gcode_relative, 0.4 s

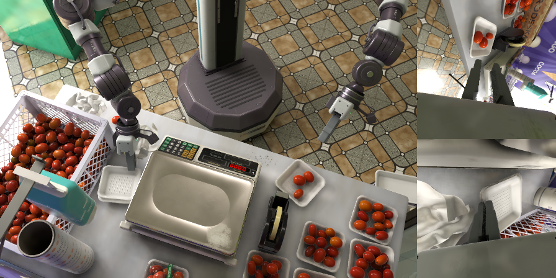R 495 -594 20, 51 -27 -82, 72 -38 58, 2. L 684 -57 115, 37 -69 -62, 23 -58 78, 22. Camera 994 -534 1156, -40 16 -90, 41 91 -2

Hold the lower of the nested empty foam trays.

T1 G91 G1 X-0.2 Y-0.4 Z2.8 A0.0 B0.0 C0.0 S0.3
T2 G91 G1 X0.0 Y-0.1 Z0.0
